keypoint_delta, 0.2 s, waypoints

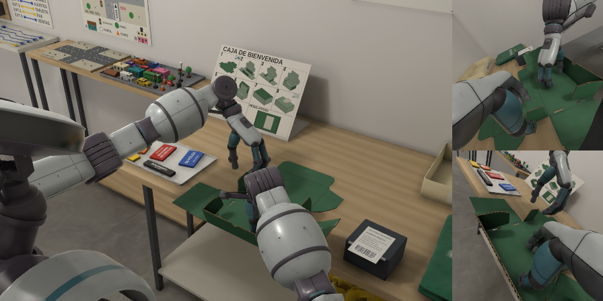R 73 875 1019, -1 100 0, 10 0 99, 64, tips 21 17 153, 30 104 154, 6 100 154. L 50 806 1210, -6 99 -14, -83 3 56, 51, tips 21 -23 153, 30 -93 154, 6 -95 154. Base. Camera 898, -1 52 85, 100 1 0

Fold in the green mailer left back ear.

R501509501499497490499501499t500498500i500498500m500501500 L503500503496498500486502501t499500500i500500500m500502500 B500500500
